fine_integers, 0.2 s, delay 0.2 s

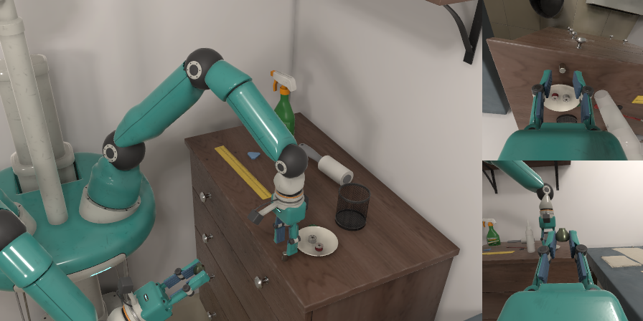R 501 234 125, 0 91 42, 100 0 -1, 23. L 430 480 55, 0 -1 -100, -99 -12 0, 38. Camera 1227 1 899, -76 35 -55, 42 91 0
50079,23355,12498,-8909,-8802,-13791,2271,42969,48004,5493,23495,-20808,69,3840

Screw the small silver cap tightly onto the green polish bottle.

50081,23360,12501,-8912,-8809,-13811,1498,43027,48036,4655,23478,-20886,35,3840
